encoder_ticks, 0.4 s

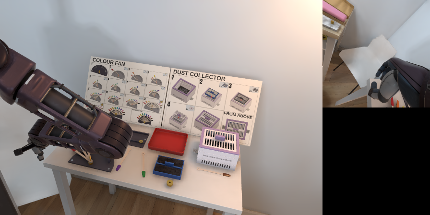R joints -45 38 -5 132 0 -45 37, 245 -224 83, 4 2 -100, 100 4 4, 8, tips 15 25 91, 15 54 92, 5 37 62, -8 34 56, -18 32 49. Torso joints 811. Base. Camera -502 -142 722, 63 -56 -55, -64 -76 5
1532,2486,1992,3554,2052,1531,2469,8,15,25,91,15,54,92,5,37,62,-8,34,56,-18,32,49,811,0,0,2048

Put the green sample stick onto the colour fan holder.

1442,2282,2174,3537,1962,1479,2621,8,15,25,91,15,54,91,5,37,62,-8,34,55,-18,32,49,810,0,0,2048
